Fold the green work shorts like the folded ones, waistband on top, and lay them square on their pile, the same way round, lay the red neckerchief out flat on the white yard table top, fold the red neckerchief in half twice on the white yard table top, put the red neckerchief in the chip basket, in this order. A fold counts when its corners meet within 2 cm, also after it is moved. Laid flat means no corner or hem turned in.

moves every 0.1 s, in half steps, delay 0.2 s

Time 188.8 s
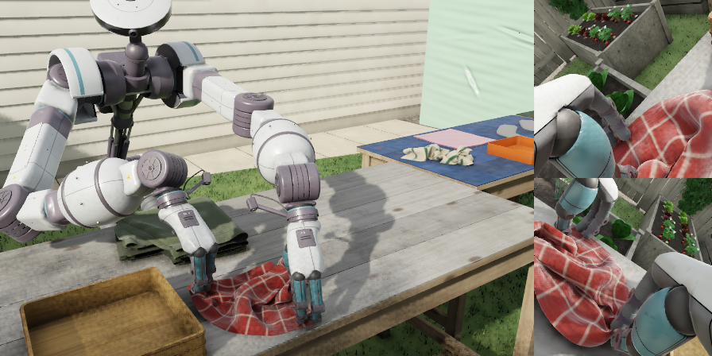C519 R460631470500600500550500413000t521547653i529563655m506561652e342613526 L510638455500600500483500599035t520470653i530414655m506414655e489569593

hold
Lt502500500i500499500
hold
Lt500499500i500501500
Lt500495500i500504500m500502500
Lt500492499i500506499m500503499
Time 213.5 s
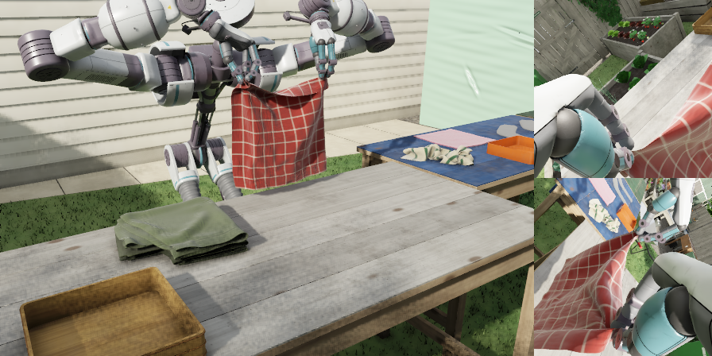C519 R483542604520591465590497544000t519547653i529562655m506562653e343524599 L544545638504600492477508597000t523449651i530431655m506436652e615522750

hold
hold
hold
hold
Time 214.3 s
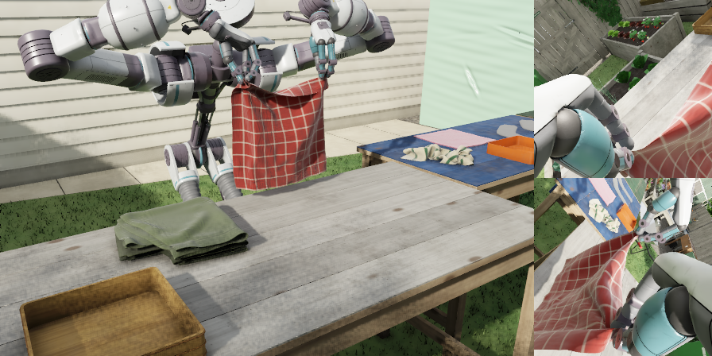C519 R483542604520591465590497544000t519547653i529562655m506562653e343524599 L544545638504600492477508597000t523449651i530431655m506436652e615522750

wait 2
L501500498
R504506491 L504506491
R509514480 L509514480
R519522467e511506491 L517522466
R523528457e514504490 L524528456501498498500e503506482
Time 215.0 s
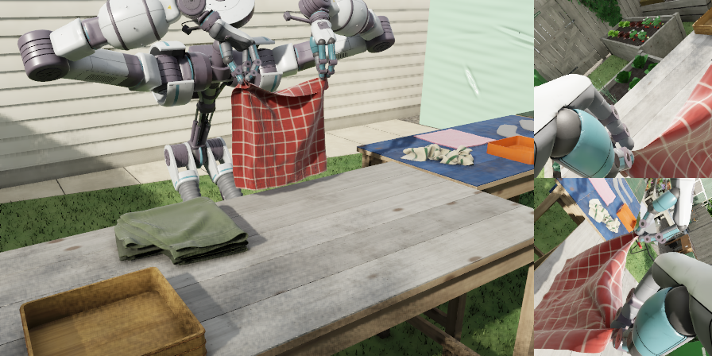C519 R483542603520591464590497544000t519547653i529562655m506562653e343524599 L545545638504600492477509597000t523449651i530431655m506436652e615522750

R526530452e518506488 L528530454e501506478
R525530454e519508487 L527526455e501508481
R525526454e520510485 L525526454500500500500e502512480
R525524454e519508487 L526526452
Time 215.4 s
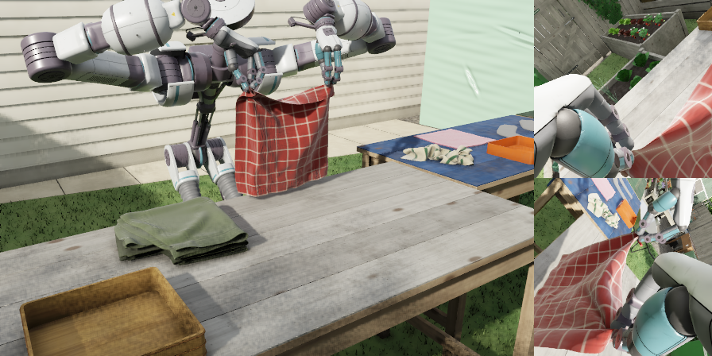C519 R487548596520591465590497544000t519547653i529562655m506562653e346526597 L549550630505600493476508597000t523449651i530431655m506436652e615523746

R526526452 L526526452
R526526452 L528526454502500501500
R527526455 L528524454
R527528455 L528526454
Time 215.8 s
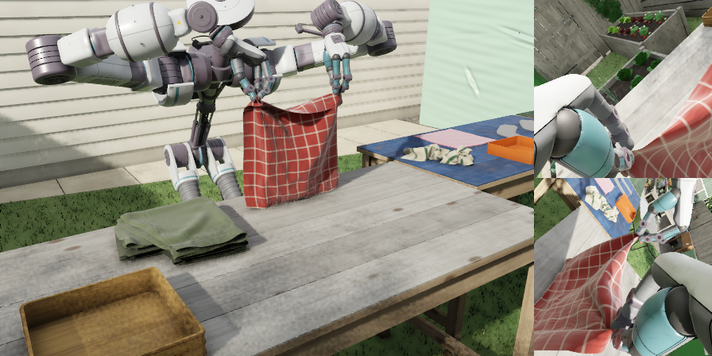C519 R492553586520592465590497544000t519547653i529562655m506562653e350527594 L554555621504600494476507597000t523449651i530431655m506436652e615526741

R526530457500500500500e525508486 L526528457e499510480
R524532456e524506487 L526530457500500500500e499508480
R524532456500500500500e524508487 L526532457e499508480
R523534457e524512487 L525534459
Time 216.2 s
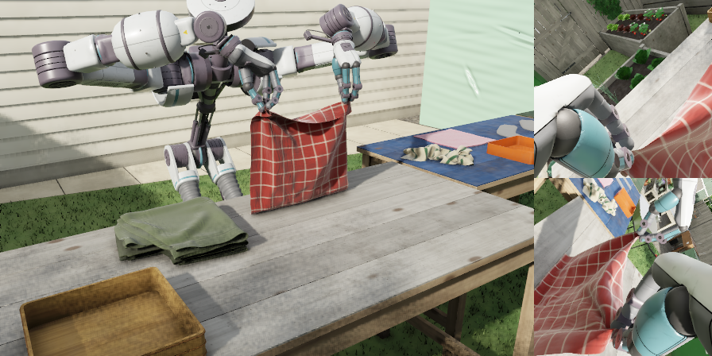C519 R498559577520592465590497544000t519547653i529562655m506562653e356530591 L559560611504600495476506597000t523449651i530431655m506436652e615528736

R525536459e526512487 L525534459500500500500
R523536460500500500500 L525536459
R523538460502500501500 L523536460
R523538460 L522538462500500500500
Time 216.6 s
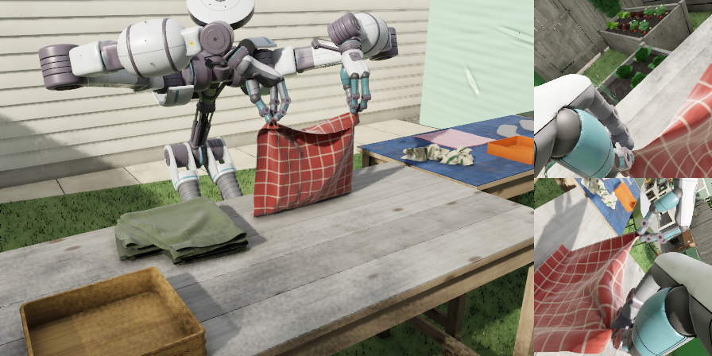C519 R503565569520592466590497544000t519547653i529562655m506562653e360532588 L564567603503600496476505597000t523449651i530431655m506436652e615530731

R522538459 L522538462
R522538462502500501500 L522540462502500501500
R521540463e527510490 L522540462
R521542463 L522542462e496510478
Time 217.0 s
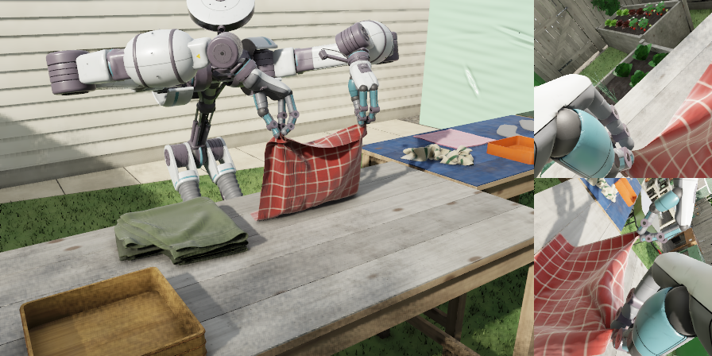C519 R508573560519592467590497544000t519547653i529562655m506562653e366535586 L569575595503600496476504597000t523449651i530431655m506436652e615534726

R520542465500500500500 L523542465
R520540465 L520538465
R518546464502500501500 L520544465
R521544463 L521542463500500500500
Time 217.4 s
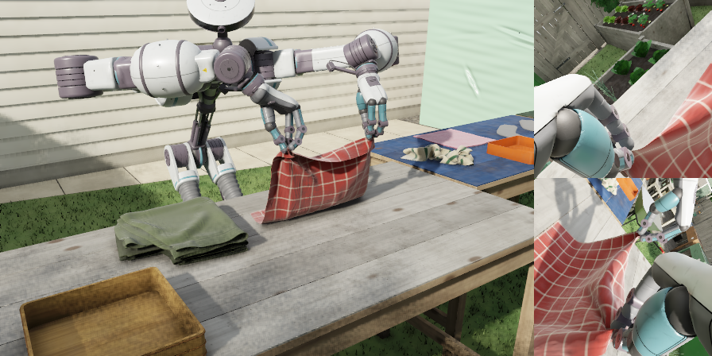C519 R512581553518593468590497544000t519547653i529562655m506562653e372538583 L573583587502600497476504597000t523449651i530431655m506436652e614537721

R521544463502500501500 L523542465
R520542465 L522542466502500501500
R520542465502500501500 L520542465
R520542465e532516493 L520544465e492514470
